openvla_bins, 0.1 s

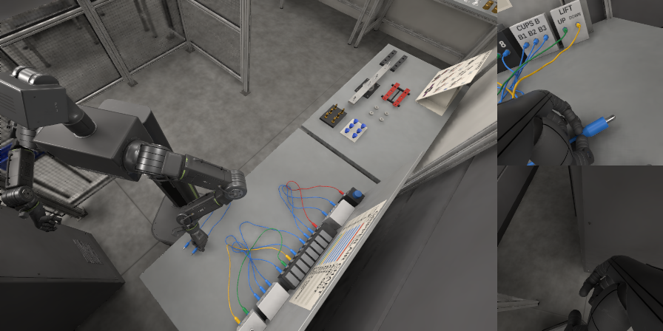R -837 269 993, 68 43 59, -67 69 27, 10, tips 14 23 91, 14 55 92, 6 37 62, -8 34 55, -18 33 50. L -247 401 1089, -22 69 68, -83 -50 24, 0, tips 16 -33 89, 17 -46 90, 5 -37 56, -8 -34 51, -18 -33 46. Base. Camera 1160, 2 -46 -89

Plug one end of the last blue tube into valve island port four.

128 128 128 128 128 128 32 128 128 128 128 128 128 128 128 128 128 128 128 128 128 128 131 120 122 128 129 128 0 128 130 129 128 128 128 128 128 128 128 128 128 128 128 127 128 128 128
